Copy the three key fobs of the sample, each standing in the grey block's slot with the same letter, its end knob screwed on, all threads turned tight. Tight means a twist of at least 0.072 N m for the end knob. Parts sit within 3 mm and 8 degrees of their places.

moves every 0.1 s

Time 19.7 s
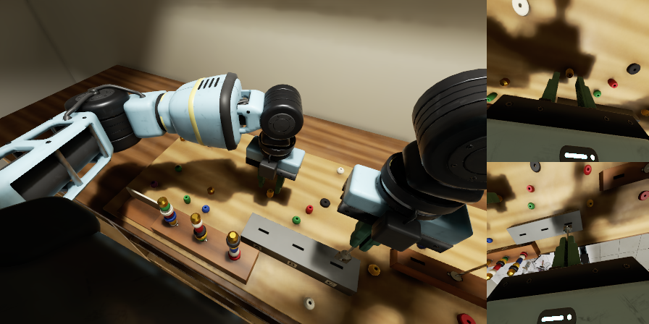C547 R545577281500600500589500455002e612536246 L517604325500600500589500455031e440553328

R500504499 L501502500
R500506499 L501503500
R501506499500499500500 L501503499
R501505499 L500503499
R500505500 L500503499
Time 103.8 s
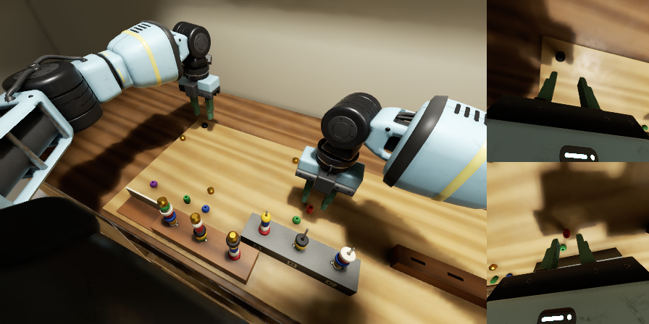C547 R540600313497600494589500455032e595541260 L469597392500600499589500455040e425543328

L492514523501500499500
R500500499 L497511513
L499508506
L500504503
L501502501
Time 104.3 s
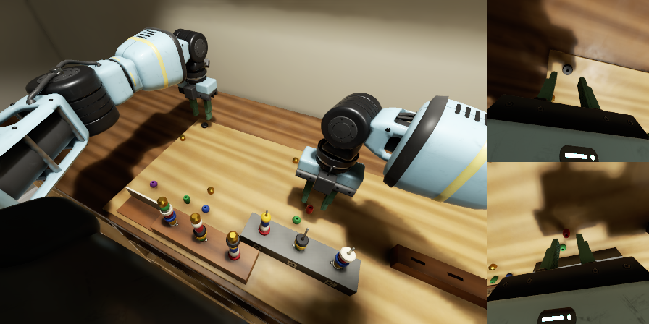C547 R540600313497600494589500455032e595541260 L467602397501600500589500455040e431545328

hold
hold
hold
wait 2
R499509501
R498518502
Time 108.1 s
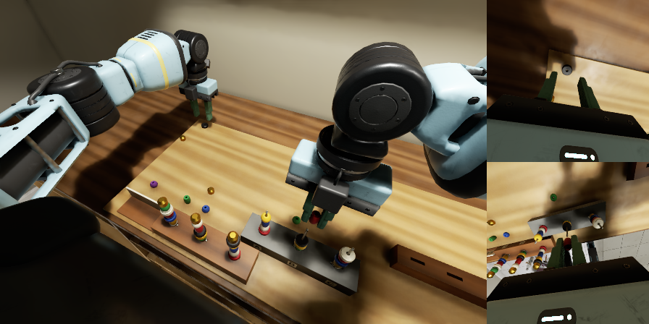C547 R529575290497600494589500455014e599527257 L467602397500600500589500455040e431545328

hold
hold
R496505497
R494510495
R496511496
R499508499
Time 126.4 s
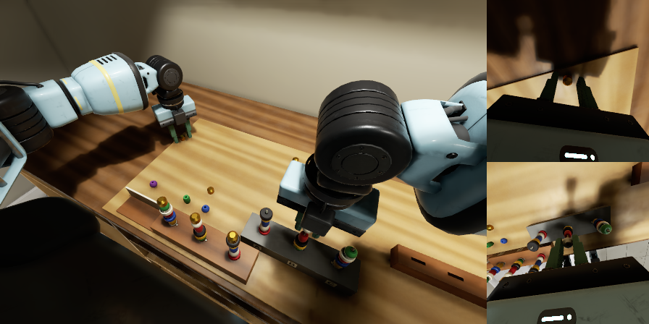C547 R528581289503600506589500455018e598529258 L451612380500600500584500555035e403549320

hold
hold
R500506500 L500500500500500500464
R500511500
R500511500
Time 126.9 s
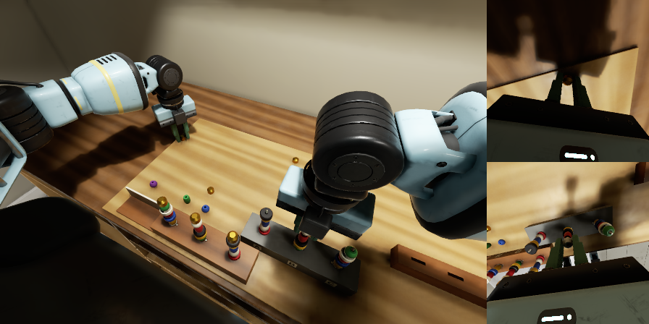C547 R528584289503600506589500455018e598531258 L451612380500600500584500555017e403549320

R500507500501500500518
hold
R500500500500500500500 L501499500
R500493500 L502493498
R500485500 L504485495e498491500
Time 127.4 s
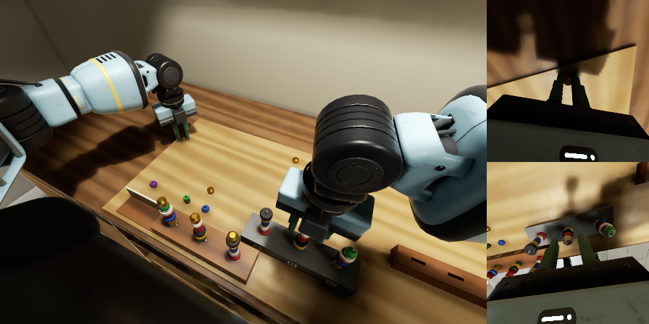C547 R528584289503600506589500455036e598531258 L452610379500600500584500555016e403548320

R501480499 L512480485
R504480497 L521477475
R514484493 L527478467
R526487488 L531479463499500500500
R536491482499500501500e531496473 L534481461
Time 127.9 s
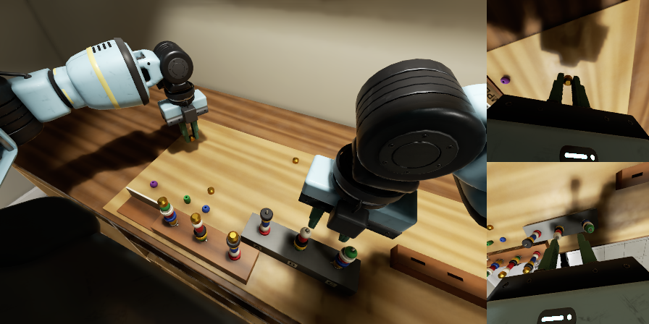C547 R536575285503600506589500455036e604527253 L465599364500600500584500555016e401545320

R543493478e536498465 L535482460e507492504
R547495477498500500500e538502460 L534484460
R548496477498500500500e535503457 L534485460
R548498476498500501500e533504453 L534486460
R548499476498500501500 L535486459
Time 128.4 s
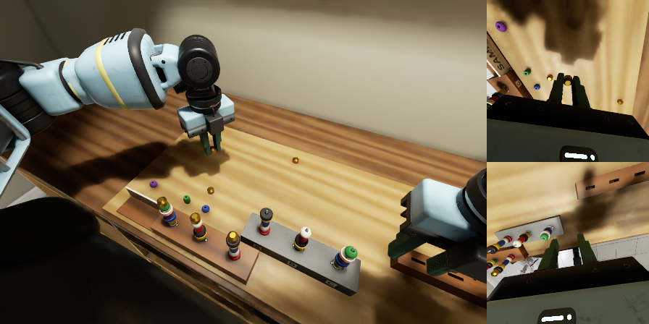C547 R561573272501600504589501455036e623527231 L483590342500600500583500555016e408541323

R548499476 L535486459
R548500476498500500500 L535487460
R548501476498500500500 L534488459
R547502476498500501534 L534488459e536491507
R545502477 L534488459
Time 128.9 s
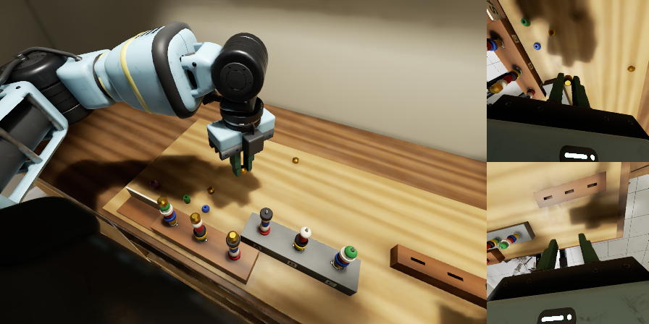C547 R587574260500600501589501455048e633533202 L502583320500600500583500555016e424539328

R541503480 L535489459
R532504484 L535490459
R522504489499500500500 L535489460
R514504493 L533491462
R508503496 L530493464e540491495
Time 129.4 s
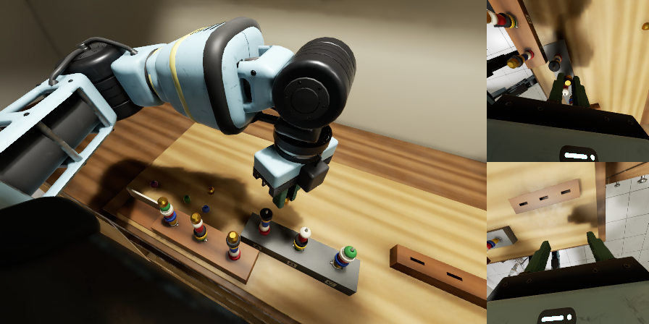C547 R600576253499600500590501455070e634535186 L521578298500600500583500555016e448535328

R503502499 L524495471
L518497479
L511499487
R500500500 L506501493
hold
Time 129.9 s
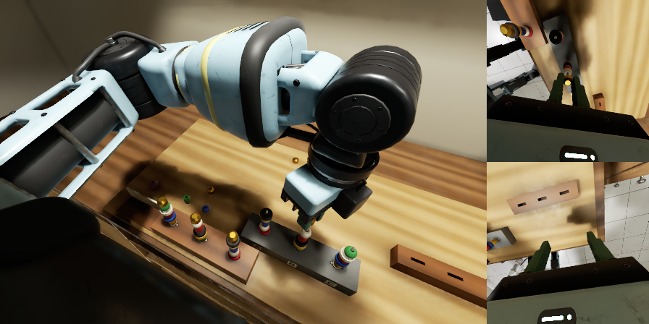C547 R601576253500600500589500455070e635535185 L528577290500600500583500555016e460533326

L501501499500501500500
L500501500
hold
hold
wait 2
L502505498
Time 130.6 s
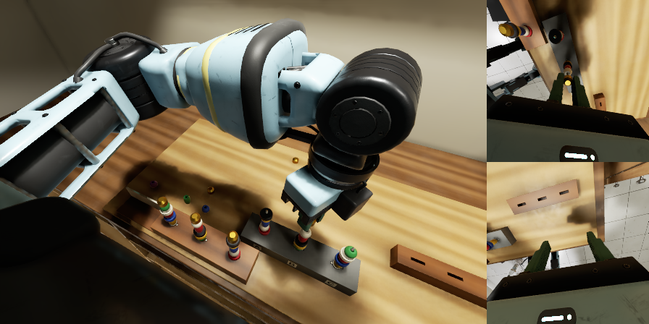C547 R601576253500600500589500455070e634535185 L528577290500600500584500554016e460533326

L504509496
L503510498
L500509500
L498508502
L498507502
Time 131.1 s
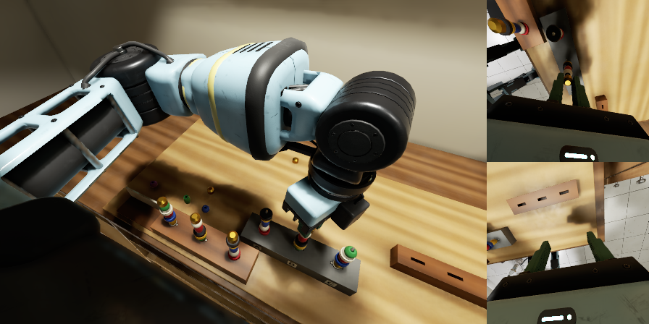C547 R601576253500600500589500455070e634535185 L529581289500600500584500554016e461536326

L499506501
L500505500
hold
hold
L500502500500511500500
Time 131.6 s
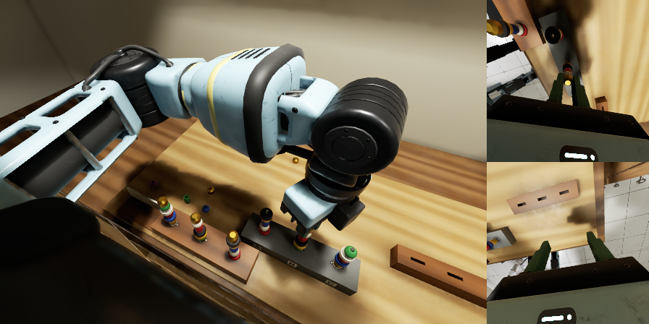C547 R601576253500600500589500455070e635535185 L528583289500600500585500553016e461537326

L500502500500525500500
L500502500500541500500
L500501500500552501500e500499500
L500501500501557501500
L500501500501558501500
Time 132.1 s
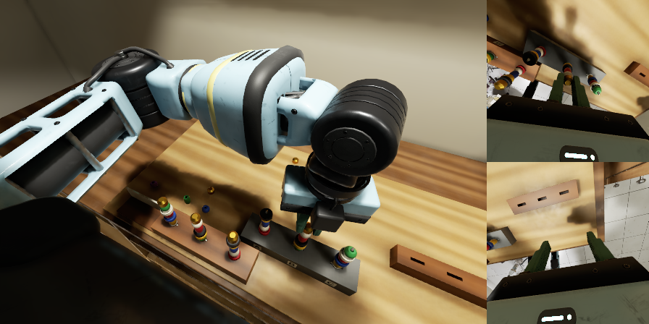C547 R601576253500600500589500455070e634536185 L528583289500600500595500470016e461537326

L500501500500558501500
L500501500500558501500
L499501500501558501500e501501500
L499501500501558501500
L499501501501558501500
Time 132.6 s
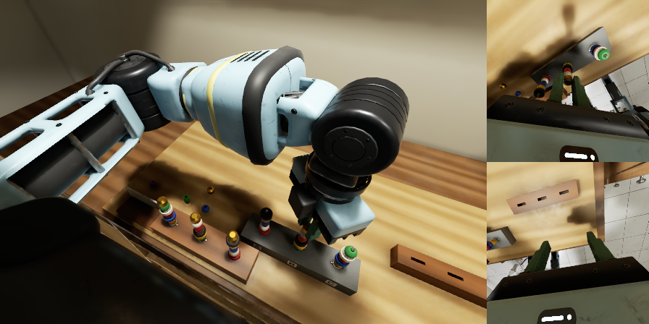C547 R600575253500600500589500455070e634535185 L528583289500600500519500402016e461539326

L500501501501558501500e500501500
L500501501501558501500
L500501500501558501500
L500501500500558500500
L500501501500558500500e500500500
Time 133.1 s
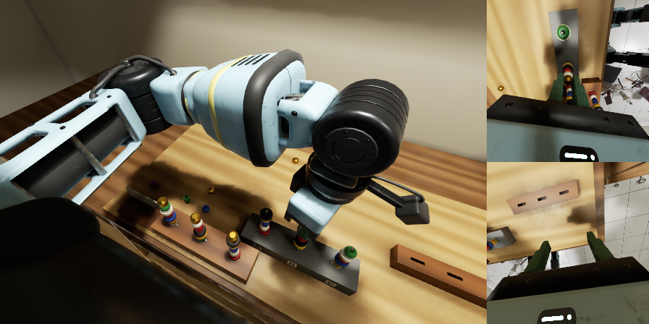C547 R601576253500600500589500455070e634535185 L528583289500600500422500438016e461540326

L500501501500558500500
L500501501501558500500
L500501500501558500500
L500501500500558500500e499499500
L500501500500558500500
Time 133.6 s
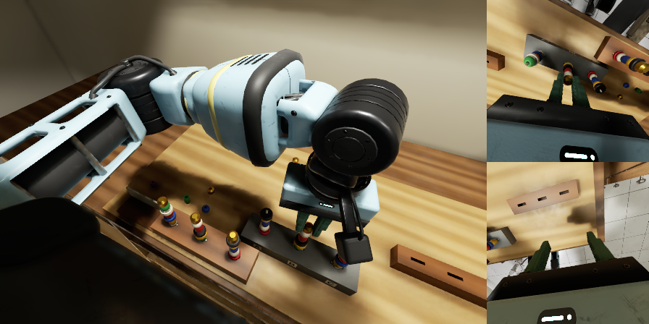C547 R601576253500600500589500455070e635536185 L528583289500600500408500540016e461541326

L500501501500558500500
L500501500501558500500
L500501500501558501500
L500501501501558501500e501499500
L500501501500555500500
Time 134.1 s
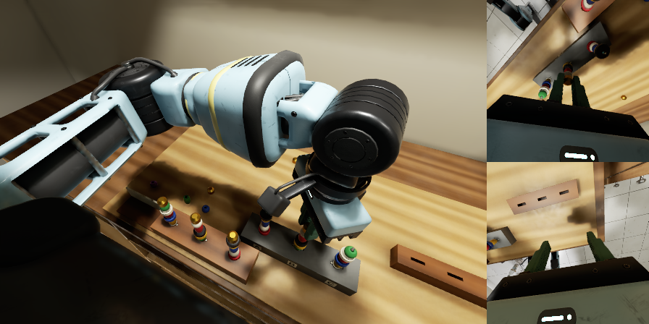C547 R601576253500600500589500455070e634536185 L528583289500600500482500598016e462541325

L500501501500545500500
L500501501501531500510
L500501500501506500508
L500500500500481500500e500493500
L500500500500460500500e497482501
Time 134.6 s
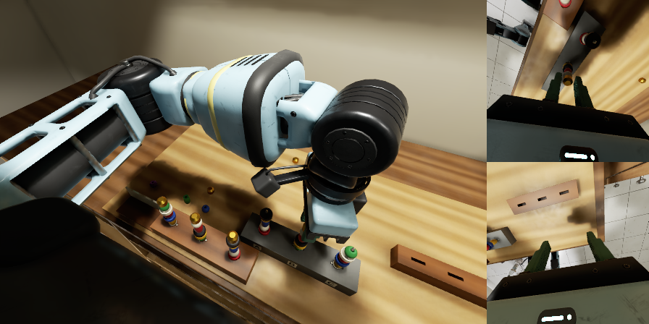C547 R600575253500600500589500455070e634535185 L528583289500600500514500599024e461540325

L500500500500447500500
L500500500500442499500e499492500
L500500500500441499500
L500499500500440500500
L500499499499440500500e500497500
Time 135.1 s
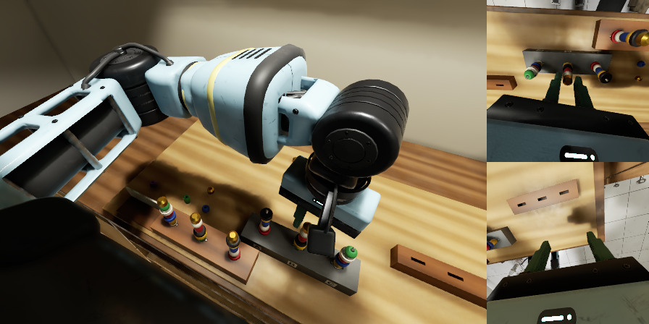C547 R601575253500600500589500455070e635535185 L528583289500600500421500561024e461536326

L500500500499441499500
L500500500500441499500
L500500500500441500500e501494499
L500500500500440500500
L501500500500440500500
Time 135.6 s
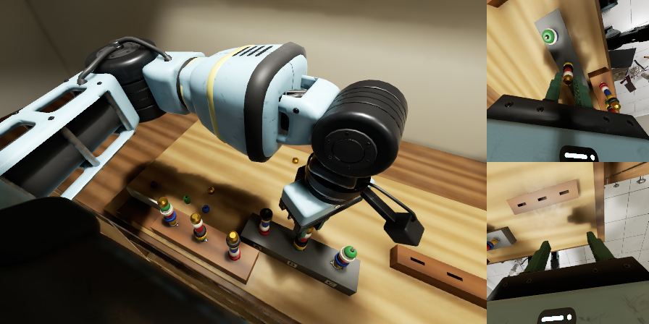C547 R601576253500600500589500455070e634536185 L528584289500600500416500446024e460534326

L500501500500441500500
L500500500500441499500e499495500
L500500500500441499500
L500500500499441499500
L500500500499440500500e499495500
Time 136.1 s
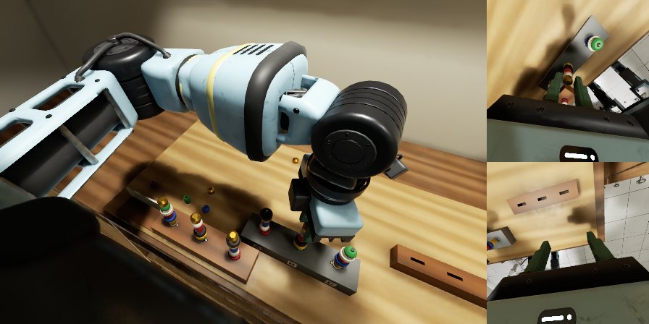C547 R601576253500600500589500455070e634536185 L528584289500600500510500400024e460533326

L500500500500440500500
L500499500500441500500
L500500499500441499500e498493500
L500500500500441499500
L500500500500441499500
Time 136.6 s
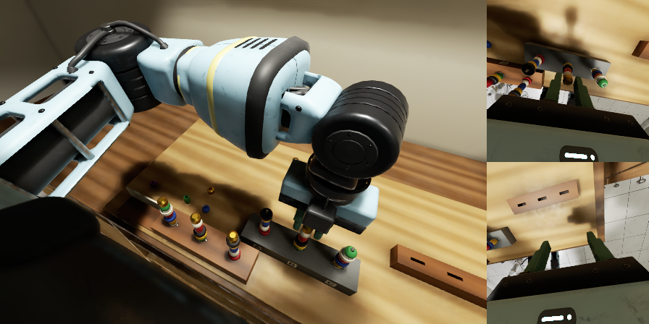C547 R601576253500600500589500455070e635535185 L528584289500600500593500464024e460529325

L500500500499440499500
L500500500499440499500e499492499
L500500500500443500500
L500499500500453500500
L500500500500466500500
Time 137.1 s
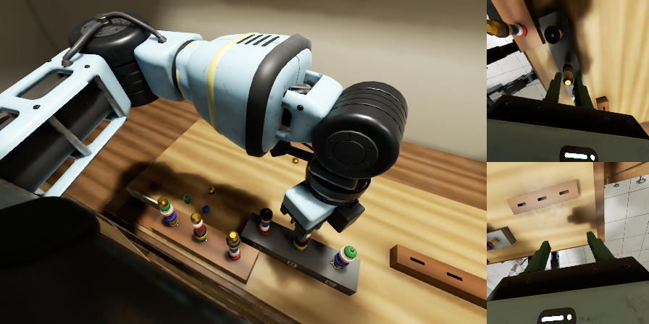C547 R601576253500600500589500455070e634536185 L528584289500600500581500558024e460526325

L500500500500482500500
hold
hold
L500500500500512500475
L500500500500526500500
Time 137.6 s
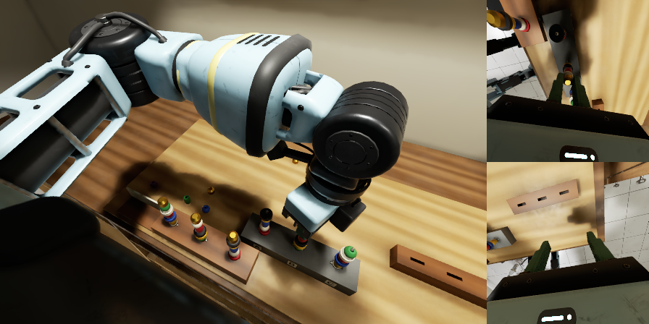C547 R601576253500600500589500455070e635536185 L528584289500600500582500557017e460526325

L500500500500542500500e499504501
L500500500500553500500
L500500500500558500500
L500500501500559500500e499505501
L500500501500560501500
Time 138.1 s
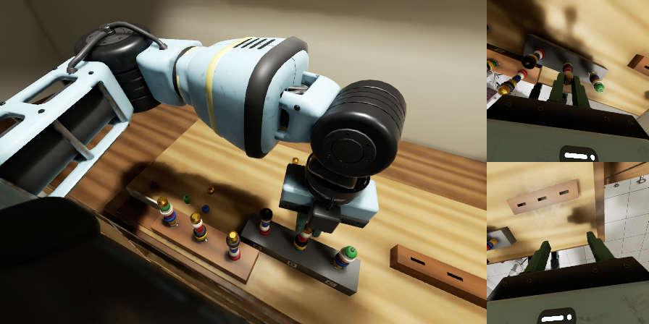C547 R601576253500600500589500455070e634535185 L528584289500600500592500461016e460529325

L500500500501559501500
L500501500501559500500e501504500
L500500500500559500500
L500500500500560501500
L500500500501560501500e501502500
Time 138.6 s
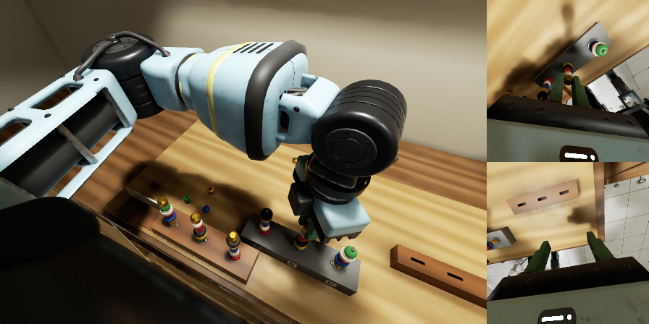C547 R601576253500600500589500455070e635536185 L528584289500600500517500401016e460532326

L500500500501559501500
L500500501501559500500
L500500501500559500500
L500500501501559500500e500501500
L500500500501560500500
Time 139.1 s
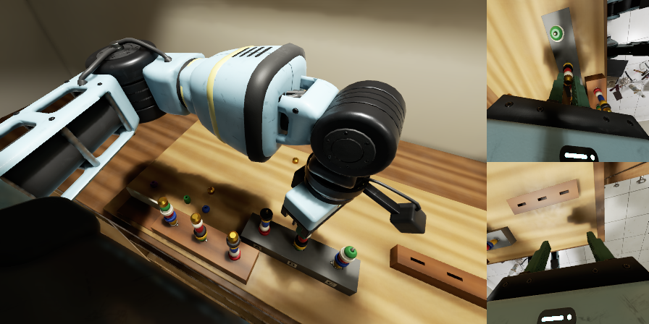C547 R601576253500600500589500455070e635536185 L528584289500600500413500450016e460534326

L500500500501560500500
L500500500501559500500
L500500500501559500500e501502500
Re500498500 L500500500500559501500
L500500500500560501500
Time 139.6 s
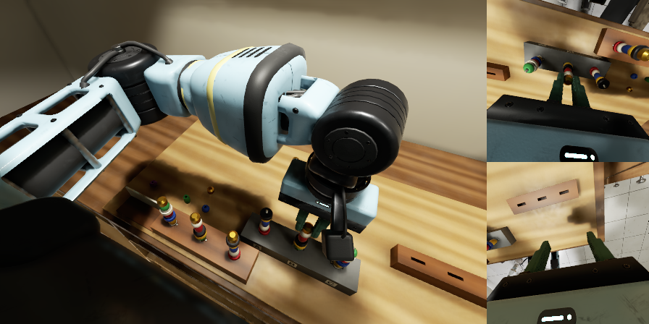C547 R601575253500600500589500455070e634535185 L528584289500600500417500555016e461536326

L500500500500560500500
L500500500500559500500e500502500
L500500500501559500500
L500500500501557501500
L500500500500547501500
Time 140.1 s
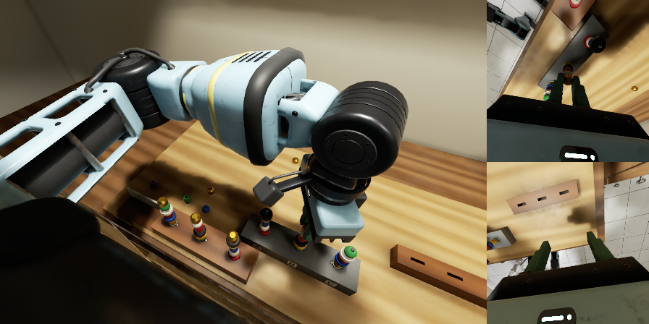C547 R601576253500600500589500455070e634535185 L528584289500600500500500600016e461538326

L500500501500534500500e500500500
L500500501500518500500
hold
L500500500501501500500
hold
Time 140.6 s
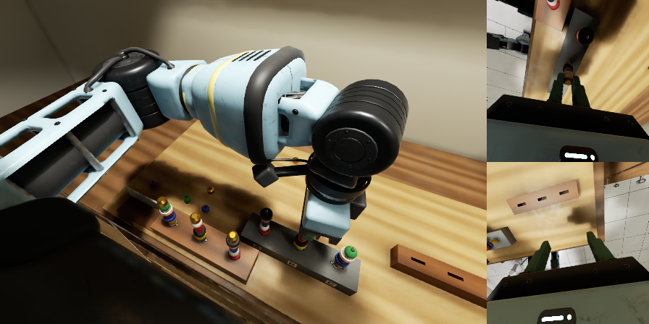C547 R601575253500600500589500455070e634535185 L528583289500600500532500595016e461537326

L500500500500498500510
L500500501500487500508
L500500501500475500500
L500500500500460500500
L500500500500447499500e499496500
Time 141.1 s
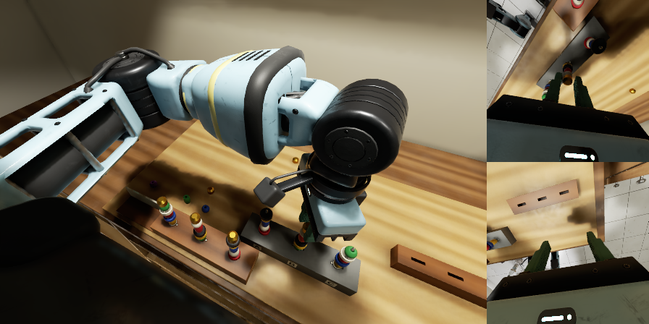C547 R601575253500600500589500455070e634535185 L528583289500600500496500600024e461538326

L500500500500442499500
L500500500500441500500
L500501499500441500500e500496500
L500501499500441500500
L500500500500440500500
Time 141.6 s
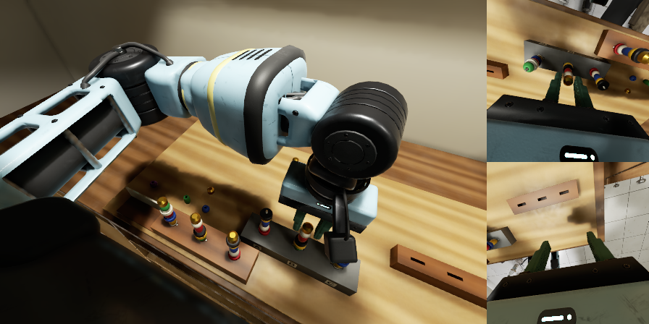C547 R601576253500600500589500455070e634535185 L528584289500600500409500542024e461536326

L500500500499440500500e499495500
L500499500500441499500
L500499500500441499500
L500501500500441500500
L500501500499441500500
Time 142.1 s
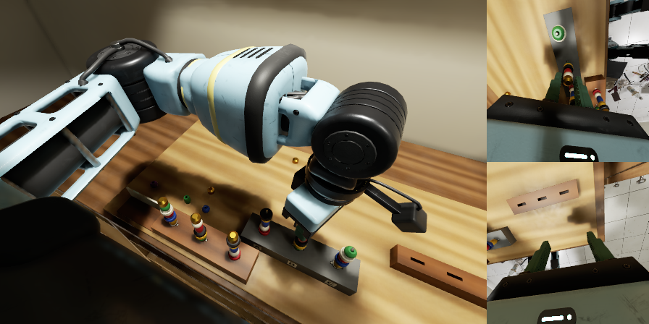C547 R601576253500600500589500455070e635535185 L528584289500600500429500430024e461534326

L500500500500441500500e500495500
L500499500500441500500
L500499500500441499500
L500500500500440499500e498494500
L500501500499440499500
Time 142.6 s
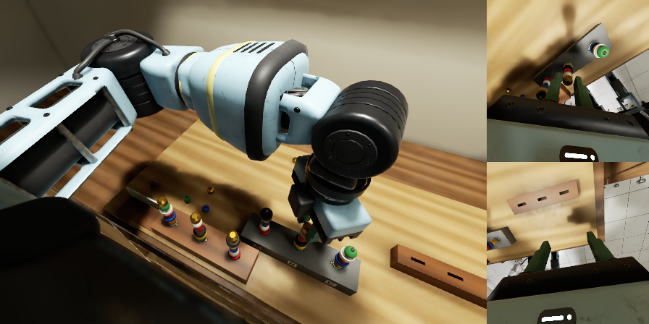C547 R601575253500600500589500455070e634535185 L528584289500600500521500402024e460532325

L500500500499441500500
L500500500499441500500e501495499
L500500500500441500500
L500500500500441499500
L500500500500441499500e500494499
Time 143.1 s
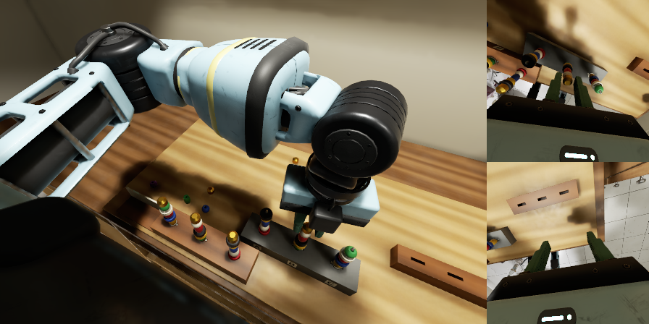C547 R601576253500600500589500455070e634535185 L528584289500600500599500485024e460529325

L500500500500441500500
R500500500 L500500500500443500500
L500500500500453499500e500494499
L500500500500468499476
L500500500500494500500
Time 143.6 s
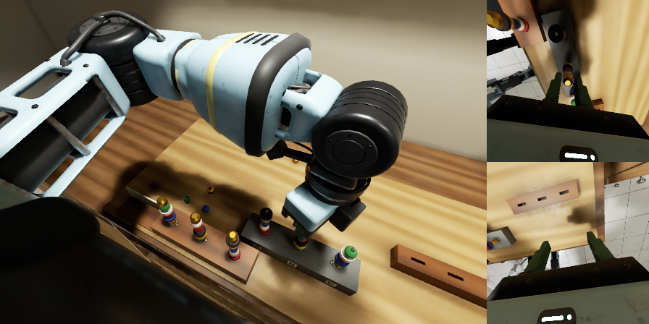C547 R600575253500600500589500455070e634535185 L528584289500600500579500561024e460526325

L500499500500519500500
L500500500500540500500
L500500500500553501500e500505501
L500500500500558501500
L500500500500559500500
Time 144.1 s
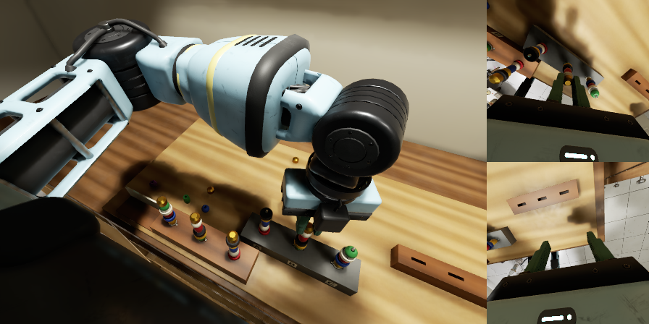C547 R600575253500600500589500455070e634535185 L528583289500600500600500492017e460528325

L500500500500559500500e500502500
L500500500501559501500
L500500500501560501500
L500500500500560501500
L499499501500559500500e500503500
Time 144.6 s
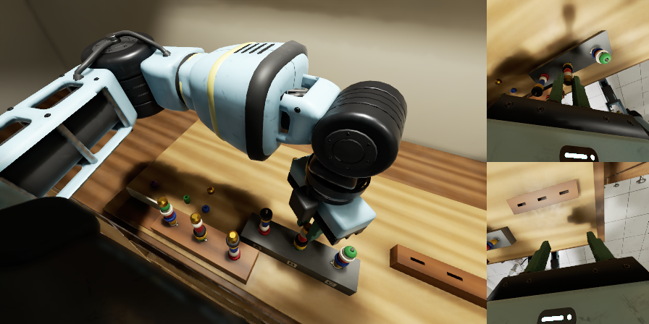C547 R601576253500600500589500455070e634535185 L528584289500600499527499404017e460532326

L499500501501559500500
L500500500501559500500
L500500500501560501500
L500500501501560501500e501501500
L500500501501559500500
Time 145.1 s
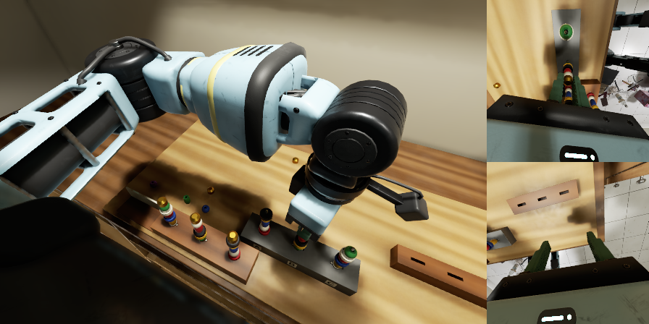C547 R600576253500600500589500455070e634535185 L528584289500600500426499433017e460534326

L500500500501559500500
L500500500501559500500e500501500
L500500500500560500500
L500500500500560500500
L500500500500559500500
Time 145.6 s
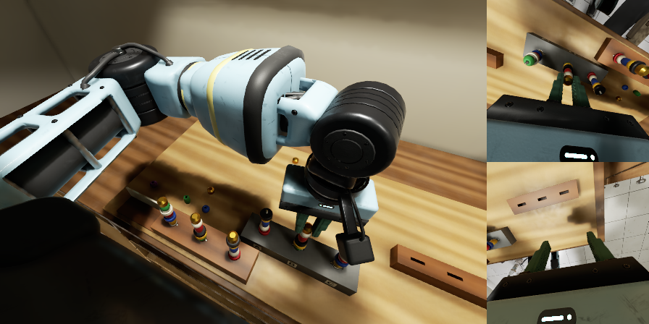C547 R601576253500600500589500455070e634535185 L528584289500600500407500537017e460536326

L500499500501559500500e500500500
L500500500501559500500
L500500500501560501500
L500500500500560501500
L500500501500557501500e500500500
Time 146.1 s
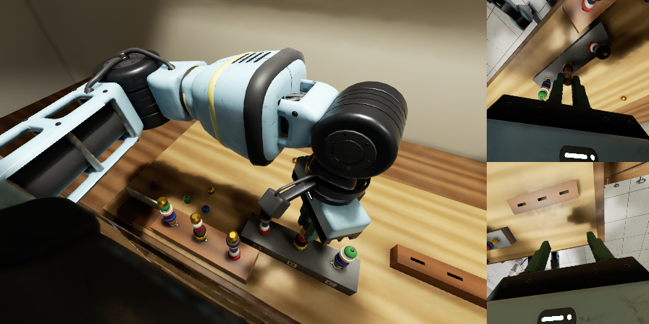C547 R601576253500600500589500455070e634535185 L528584289500600500481500598017e461538326

L500500501500547500500
L500500500500534500500
L500500500501518500500
hold
hold
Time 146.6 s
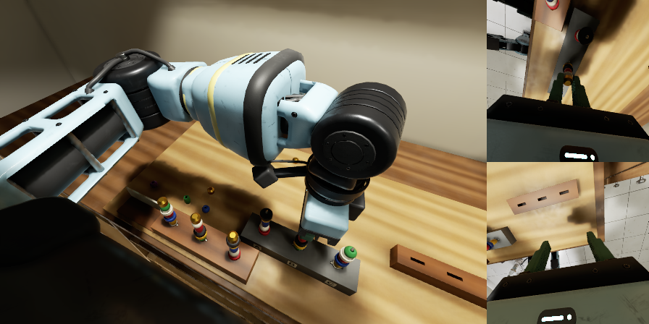C547 R601576253500600500589500455070e634535185 L528584289500600500533500595017e461538326

L500499501500488500510
L500499501500474500508
L500500500500459500500
L500500499500447500500e500496500
L500500500500442499500
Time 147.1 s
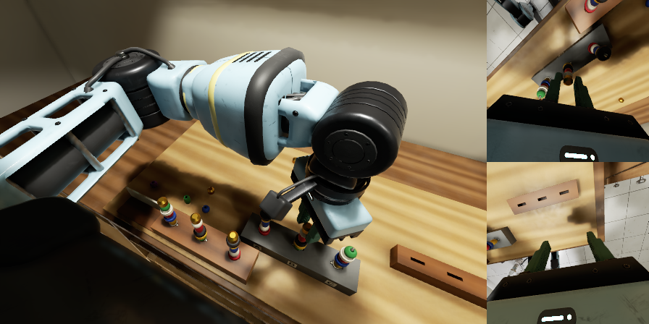C547 R601576253500600500589500455070e634535185 L528584289500600500466500594025e461537326

L500500500500441499500
L500500500500440500500e500495500
L500500500500440500500
L500500500500441500500
L500500500499441499500
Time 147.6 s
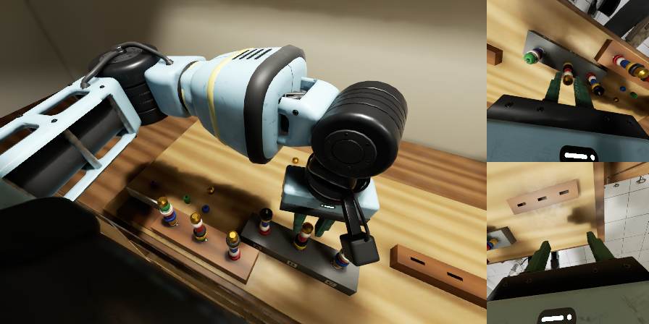C547 R601576253500600500589500455070e634535185 L528584289500600500401500511025e461536326

L500500500500441499500e499495500
L500500500500441500500
L500500499499441500500
L500500500499441500500e500497500
L500500500500440500500
